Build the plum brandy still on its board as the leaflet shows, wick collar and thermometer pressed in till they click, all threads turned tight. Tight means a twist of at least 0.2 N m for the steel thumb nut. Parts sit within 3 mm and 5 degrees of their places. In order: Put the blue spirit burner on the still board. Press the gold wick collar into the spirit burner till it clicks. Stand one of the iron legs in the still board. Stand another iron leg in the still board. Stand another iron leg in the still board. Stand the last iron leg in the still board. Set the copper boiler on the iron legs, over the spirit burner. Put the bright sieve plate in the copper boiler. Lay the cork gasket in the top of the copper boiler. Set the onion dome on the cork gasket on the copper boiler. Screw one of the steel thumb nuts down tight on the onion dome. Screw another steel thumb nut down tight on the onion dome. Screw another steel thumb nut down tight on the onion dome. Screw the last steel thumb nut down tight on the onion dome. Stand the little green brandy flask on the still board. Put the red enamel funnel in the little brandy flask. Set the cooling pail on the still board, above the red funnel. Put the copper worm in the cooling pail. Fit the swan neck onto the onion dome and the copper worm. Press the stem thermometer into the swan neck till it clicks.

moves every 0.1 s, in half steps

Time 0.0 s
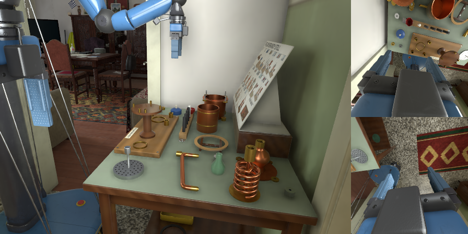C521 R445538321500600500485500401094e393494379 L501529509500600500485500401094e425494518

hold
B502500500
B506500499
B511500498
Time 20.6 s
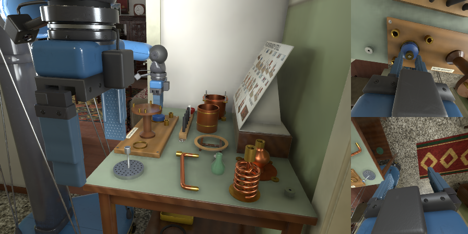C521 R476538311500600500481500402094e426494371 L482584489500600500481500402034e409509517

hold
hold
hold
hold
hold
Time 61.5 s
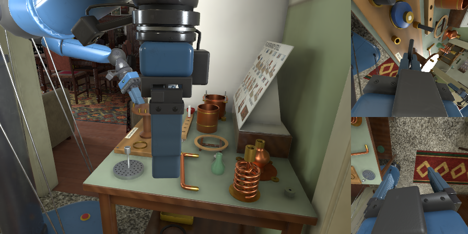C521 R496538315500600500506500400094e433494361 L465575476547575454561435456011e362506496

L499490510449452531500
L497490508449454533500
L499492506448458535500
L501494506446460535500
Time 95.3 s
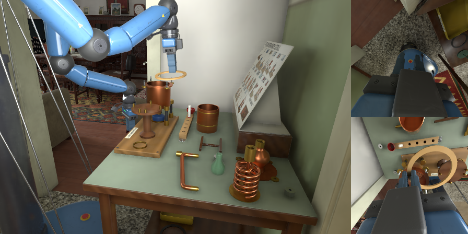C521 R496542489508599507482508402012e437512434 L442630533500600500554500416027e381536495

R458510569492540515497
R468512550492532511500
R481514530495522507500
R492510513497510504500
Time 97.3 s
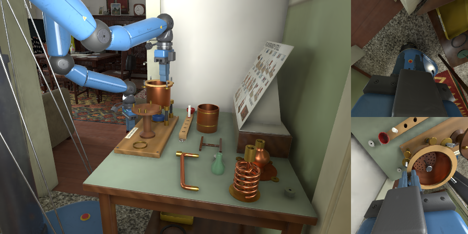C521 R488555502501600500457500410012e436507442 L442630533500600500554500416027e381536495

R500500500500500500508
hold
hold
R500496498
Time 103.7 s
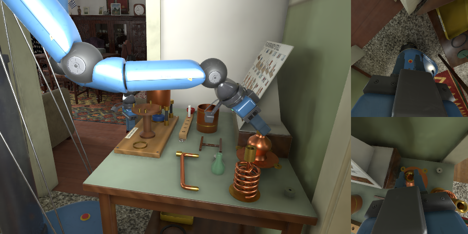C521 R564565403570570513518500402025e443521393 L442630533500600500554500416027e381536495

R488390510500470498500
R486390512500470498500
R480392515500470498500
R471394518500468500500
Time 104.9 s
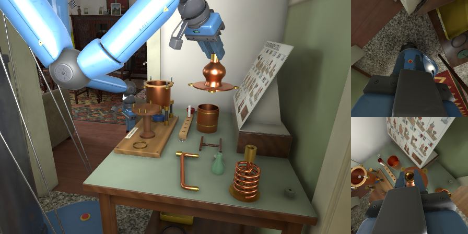C521 R527519424546570555577499436025e437525391 L442630533500600500554500416027e381536495

R407500571502470500500
R412500576502470500500
R417500581500468502500
R424498588500468502500
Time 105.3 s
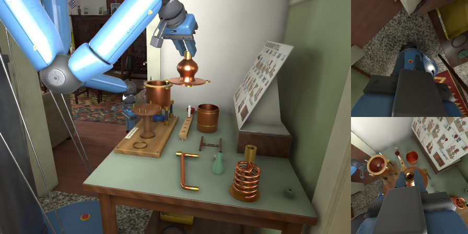C521 R508519441532570564589500455025e429529395 L442630533500600500554500416027e381536495

R432498593502468500500
R437500596502468500500
R443500599500470500500
R451498602500470500500
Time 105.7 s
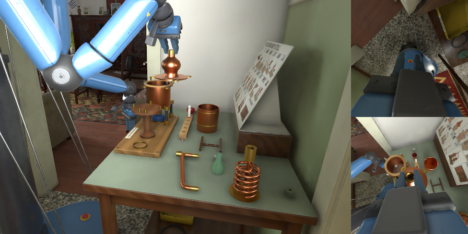C521 R495519462517570570597500477025e427529401 L442630533500600500554500416027e381536495

R455500602500470500500
R455502600502470500500
R458504595502472500500
R463506586500474500500
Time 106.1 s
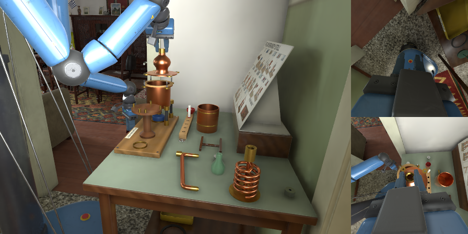C521 R486520483501570572600500499025e428527409 L442630533500600500554500416027e381536495

R473512563500480500500
R482514540500486500500
R491510519
R497502504502498500500
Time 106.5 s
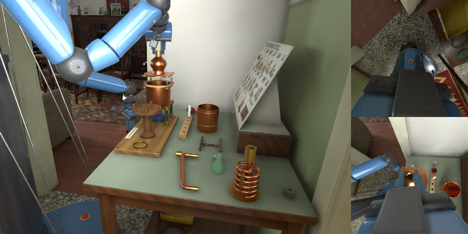C521 R482523491495570572600500507025e429526414 L442630533500600500554500416027e381536495

hold
R500498498500500500500
R500500500
R498510500
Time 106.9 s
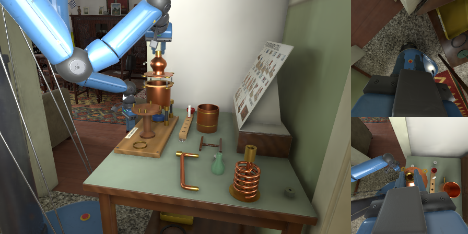C521 R482523491494569572600500508025e429526413 L442630533500600500554500416027e381536495

R498522498
R498526498
R498526498
R500522500
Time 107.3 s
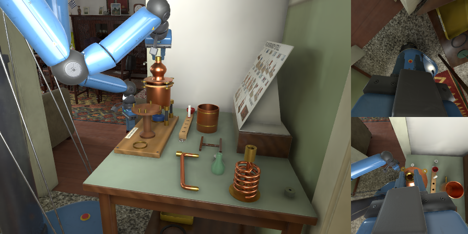C521 R482529491494569572600500508025e427527412 L442630533500600500554500416027e381536495

R500520500
R498512500
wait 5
R500500500
hold
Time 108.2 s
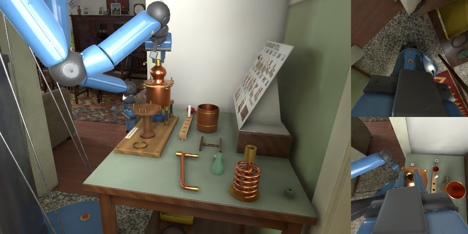C521 R482531491494569572600500508025e425528411 L442630533500600500554500416027e381536495

hold
hold
R500502500500500500511
hold
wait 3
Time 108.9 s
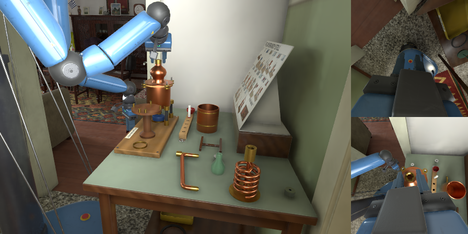C521 R482531491494569572600500508036e425528411 L442630533500600500554500416027e381536495

hold
R498498500
R498484500
R500466498
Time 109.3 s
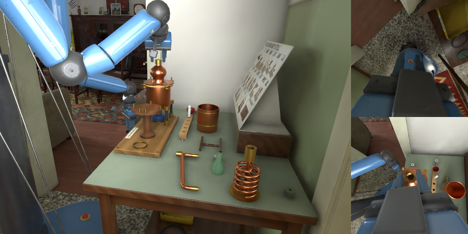C521 R482529491494569572600500508036e426528411 L442630533500600500554500416027e381536495

R517460478499504496500
R542466450496512489504
R559476428494518487500
R565486417494520487500
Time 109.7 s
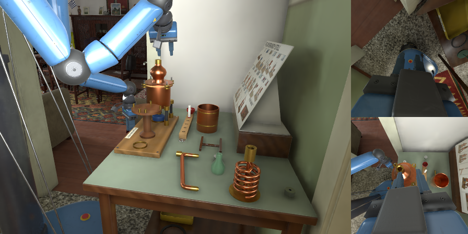C521 R492523479507572570600493498039e429527410 L442630533500600500554500416027e381536495

R565494413492520487500
R565498413490520488500
R567498415487522490500
R567500415487522492500
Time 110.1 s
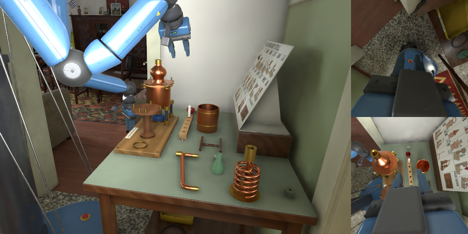C521 R506522460523575561597484483040e432527404 L442630533500600500554500416027e381536495

R565504413485522494500
R566508411484522498500
R564516412482522499500
R561528414481524503500
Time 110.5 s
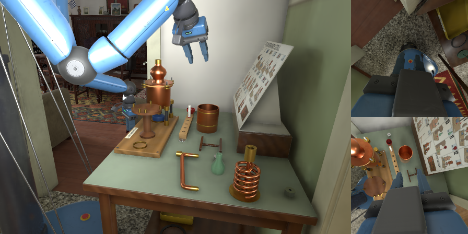C521 R520525440533582547593480470040e437524400 L442630533500600500554500416027e381536495

R557542417481524507500
R552554423480522509500
R544568432482522512500
R537580441482522515500
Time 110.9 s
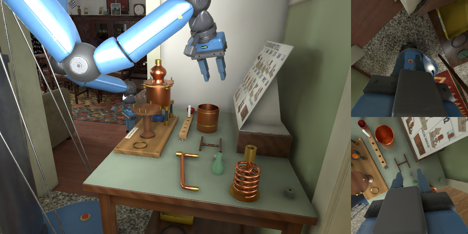C521 R531538424532590529588482457040e442522397 L442630533500600500554500416027e381536495

R527590451481522519500
R520596461483522522500
R513600470482522524500
R507602477482522526500
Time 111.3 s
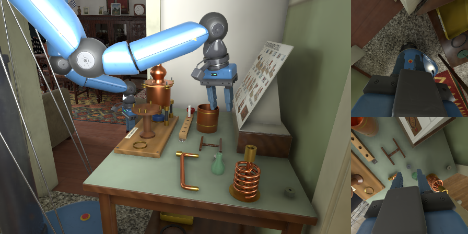C521 R536560415519597512583491444040e446519398 L442630533500600500554500416027e381536495

R504598484484520526500
R500590488486516526500
R495570493489512521500
R496548497490510513500
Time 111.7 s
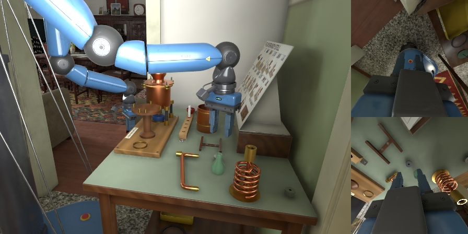C521 R536577413502600501577499436040e455512400 L442630533500600500554500416027e381536495

R496526499495506507500
hold
R498500500500500500500
hold
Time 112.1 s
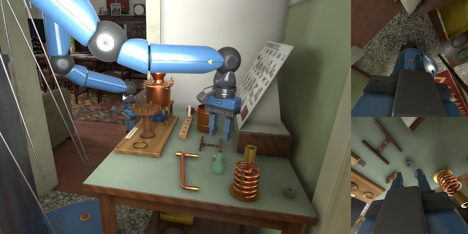C521 R535580413500600500576500435040e457509401 L442630533500600500554500416027e381536495

R500500500
R500506500e502506500 L500506500e498506500
R500520500e502520500 L500520500e498520500
R500534500e500534500 L500532500e498534500
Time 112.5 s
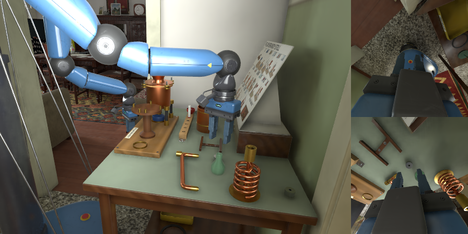C521 R535583413500600500576500435040e457511401 L442633533500600500554500416027e381538495

R500536500e500538500 L500536500e498538498
R500528500e500530500 L500528500e498530498
R500512500e500514500 L500512500e498514500
hold
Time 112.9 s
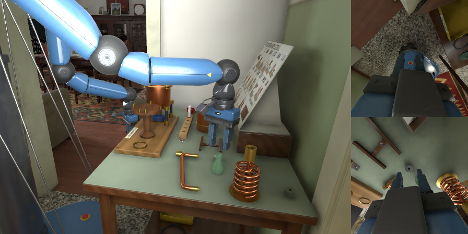C521 R535588413500600500576500435040e457517401 L442638533500600500554500416027e381545495

hold
hold
hold
R500524502
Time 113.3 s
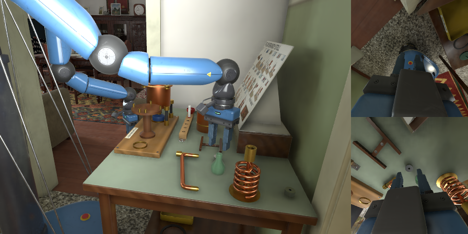C521 R535588413500600500576500435040e457517401 L442638533500600500554500416027e381544495

R500548502
R498550502
R500540500
R500524500
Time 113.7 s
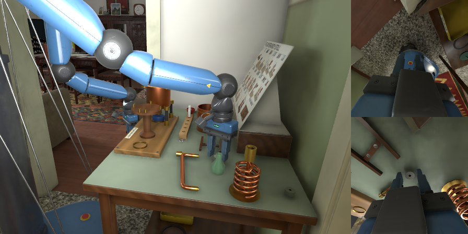C521 R535598413500600500576500435040e460514401 L442638533500600500554500416027e381544495

hold
hold
R498498500500500500460
hold
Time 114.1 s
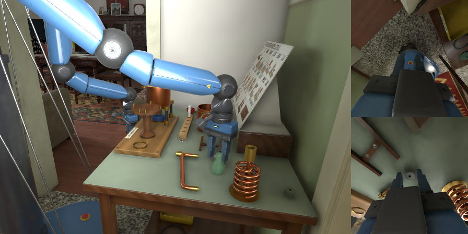C521 R535598413500600500576500435040e460513401 L442638533500600500554500416027e381544495

hold
hold
R500500500
hold
hold
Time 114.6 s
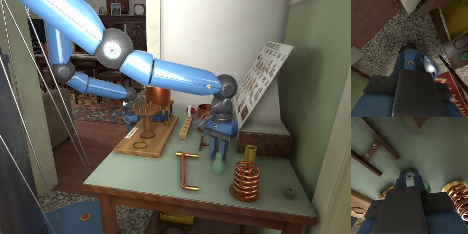C521 R535598413500600500576500435024e460513401 L442638533500600500554500416027e381544495

hold
R500496500 L500496500
R500488500e502486500 L500488500e498488500
R500474500e504468501 L500474500e500472500
R500460500e502458500 L500462500e498460500
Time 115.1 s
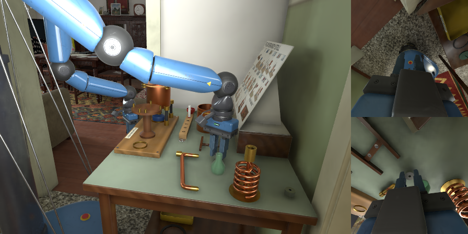C521 R535596413500600500576500435024e461510401 L442635533500600500554500416027e381541495

R498450500e496462499 L498452500e496458497
R498444500e494466499 L498446500e495458495
R498450500e496462499 L500450500e496458497
R500458500e502456500 L500458500e500458500
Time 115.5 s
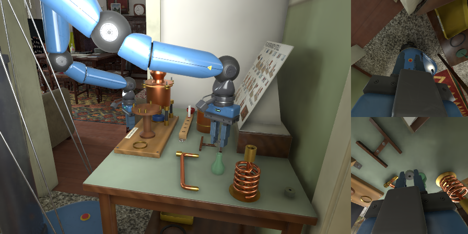C521 R535584413500600500576500435024e459502401 L442624533500600500554500416027e380532494

R500460500e502456500 L500462500e500458500
R500456500e500458500 L500458500e498458500
R500458500e502456500 L500458500e498458500
R498458500e502456500 L498458500e498458500
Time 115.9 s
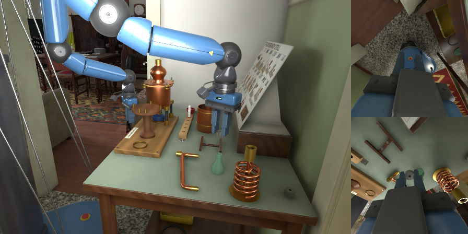C521 R535575413500600500576500435024e460493401 L442615533500600500554500416027e380523494

R498456500e500458500 L500458500e498458500
R500458500e502458500 L500458500e500458500
R500460500e502456500 L500460500e500460500
R500466500e506452501 L500468500e502458502
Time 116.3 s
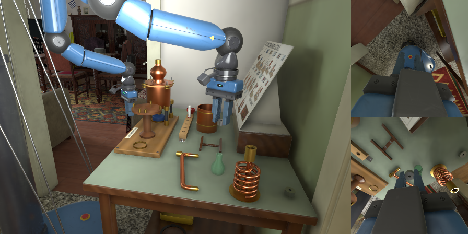C521 R535566413500600500576500435024e460483401 L442606533500600500554500416027e380513494

R500480500e508460501 L500480500e504468503
R500492500
hold
hold
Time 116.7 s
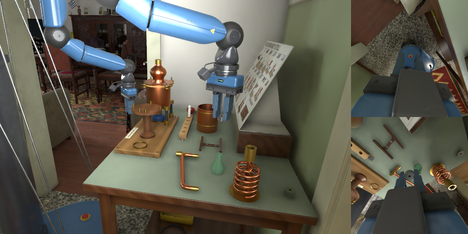C521 R535564413500600500576500435024e460478401 L442604533500600500554500416027e381509495

hold
hold
R500474500501492496500
R502446500501484492500
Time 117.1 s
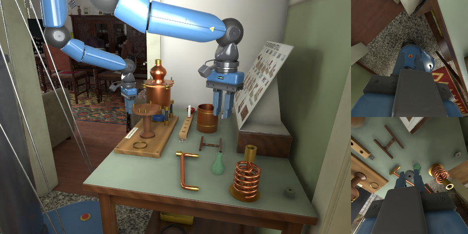C521 R535560413502600500578498438024e459481401 L442603533500600500554500416027e381510495

R502420500501474490500
R502402500500468488500
R502394500498466486500
R499394506498466486500
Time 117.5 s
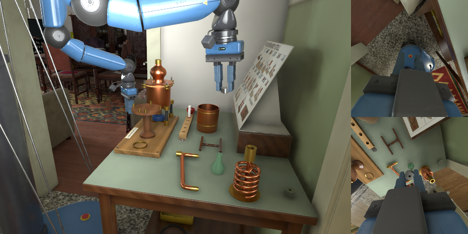C521 R536539413512599502590489458024e451488400 L442603533500600500554500416027e381510495

R489400521498464488500
R478410539498464490500
R463434561499466490500
R450460578499466490500
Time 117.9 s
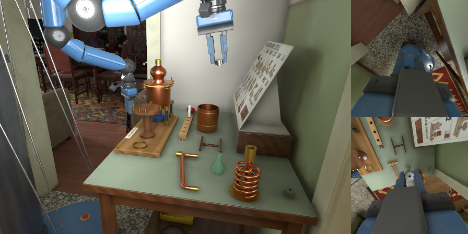C521 R530522424520598505597481482024e446492402 L442603533500600500554500416027e381510495

R443482587499464492500
R440494590499464494500
R438500590499466496500
R440500590499466496500
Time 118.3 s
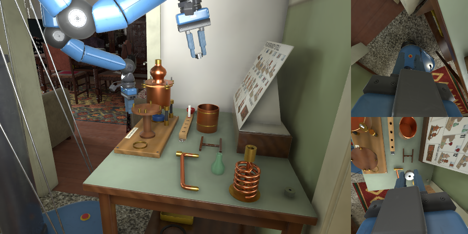C521 R517521443523597509597476509024e437496408 L442603533500600500554500416027e381510495

R440500588498466498500
R438500588498466500500
R438498588498466502500
R438498588498464502500
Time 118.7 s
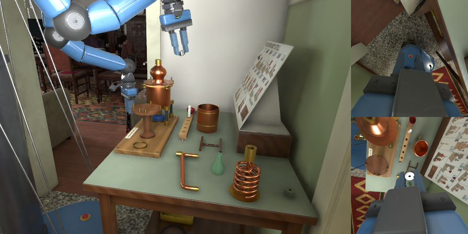C521 R503521463521597513591476534024e431498415 L442603533500600500554500416027e381510495

R436500588495464503500
R436500588495466505500
R439498586493466505500
R437500586493466505500
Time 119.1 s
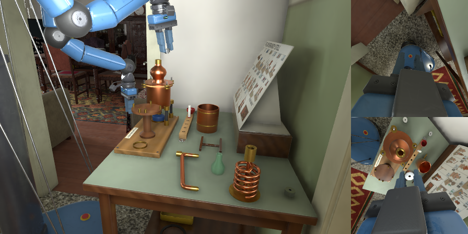C521 R489521482514598513579481558024e428496423 L442603533500600500554500416027e381510495

R437504586491466507500
R437510582491466509500
R444532575489466508500
R452556562489466506500
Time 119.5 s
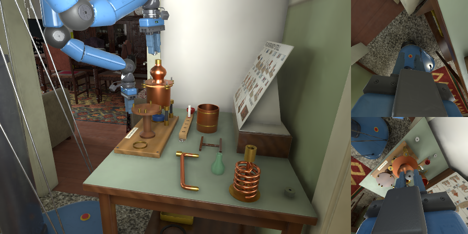C521 R476526499506600507562491578024e427491434 L442603533500600500554500416027e381510495

R468574538491468507500
R485578516491470507500
R493566503493478505500
R498546498495484503500
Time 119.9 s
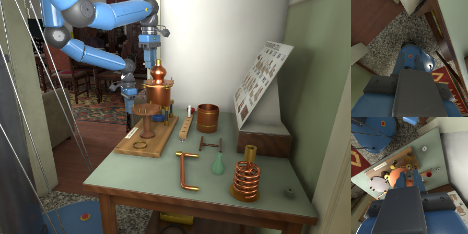C521 R473542503500600501545499589024e426489438 L442603533500600500554500416027e381510495

R500524498
hold
hold
hold
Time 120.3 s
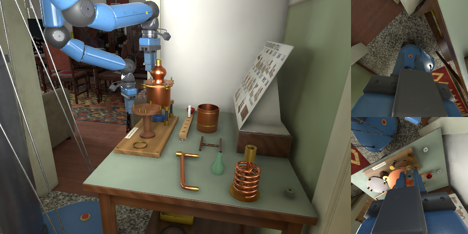C521 R473543503500600501543500590024e426489438 L442603533500600500554500416027e381510495

R500510498
R500522498498500500500
R500524498
R500520500
